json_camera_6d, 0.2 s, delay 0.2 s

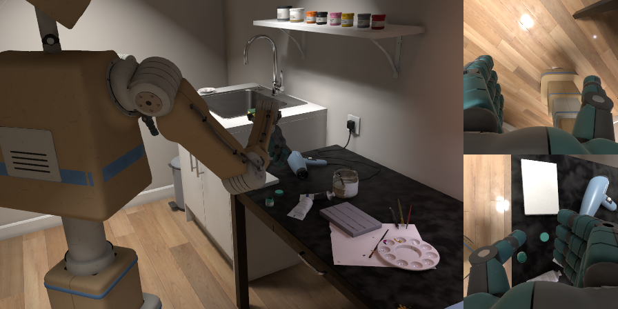R 128 18 1600, 5 60 80, 86 -43 27, 56, tips 0 -42 180, 43 39 184, 14 39 184, -14 39 184, -43 39 184. L -403 -105 1728, 5 93 37, 94 8 -32, 156, tips 0 97 180, 43 -93 183, 14 -93 183, -14 -93 183, -43 -93 183. Camera 1525, -5 -93 -37
{"right": {"position": [0.128, 0.018, 1.600], "rotation": [-0.506, -0.676, 0.535, 0.861, -0.429, 0.272], "gripper": 0.056, "thumb": [0.000, -0.042, 0.180], "index": [0.043, 0.039, 0.184], "middle": [0.014, 0.039, 0.184], "ring": [-0.014, 0.039, 0.184], "little": [-0.043, 0.039, 0.184]}, "left": {"position": [-0.403, -0.105, 1.728], "rotation": [0.331, -0.364, 0.871, 0.943, 0.081, -0.324], "gripper": 0.156, "thumb": [0.000, 0.097, 0.180], "index": [0.043, -0.093, 0.183], "middle": [0.014, -0.093, 0.183], "ring": [-0.014, -0.093, 0.183], "little": [-0.043, -0.093, 0.183]}}

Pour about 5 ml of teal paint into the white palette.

{"right": {"position": [0.134, 0.027, 1.570], "rotation": [-0.479, -0.508, 0.716, 0.875, -0.341, 0.344], "gripper": 0.056, "thumb": [0.000, -0.043, 0.180], "index": [0.043, 0.039, 0.184], "middle": [0.014, 0.039, 0.184], "ring": [-0.014, 0.039, 0.184], "little": [-0.043, 0.039, 0.184]}, "left": {"position": [-0.403, -0.105, 1.728], "rotation": [0.331, -0.364, 0.871, 0.942, 0.080, -0.325], "gripper": 0.156, "thumb": [0.000, 0.097, 0.180], "index": [0.043, -0.093, 0.183], "middle": [0.014, -0.093, 0.183], "ring": [-0.014, -0.093, 0.183], "little": [-0.043, -0.093, 0.183]}}
